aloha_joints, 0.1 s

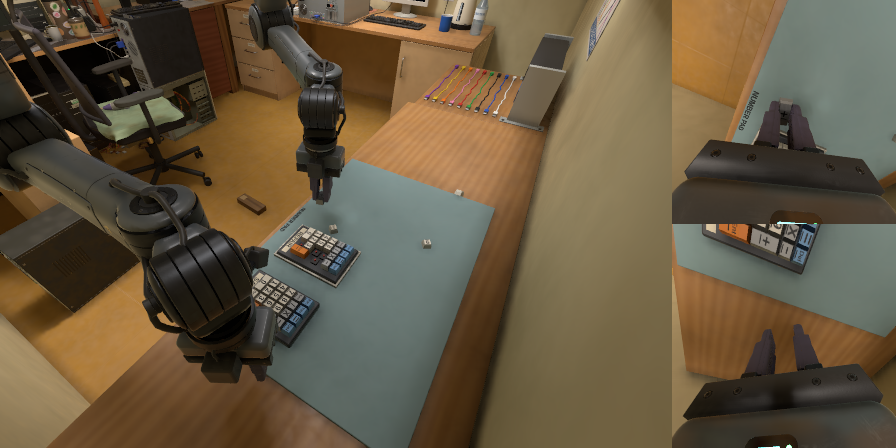R joints -14 2 -1 108 19 -94 43, 348 -271 100, 0 0 -100, 87 49 0, 28. L joints -23 16 -26 114 -34 -85 -9, 212 121 68, 0 1 -100, 96 30 0, 16. Torso joints 627. Base. Camera 526 -348 537, -35 61 -71, 85 52 2
[-0.408, 0.284, -0.456, 1.985, -0.595, -1.487, -0.149, 0.17, -0.242, 0.027, -0.020, 1.886, 0.333, -1.648, 0.748, 0.30, 0.627, 0.000, 0.000, 0.000]

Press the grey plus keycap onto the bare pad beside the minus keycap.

[-0.308, 0.222, -0.494, 1.908, -0.768, -1.515, -0.378, 0.11, -0.241, 0.027, -0.018, 1.886, 0.332, -1.649, 0.747, 0.30, 0.627, 0.000, 0.000, 0.000]
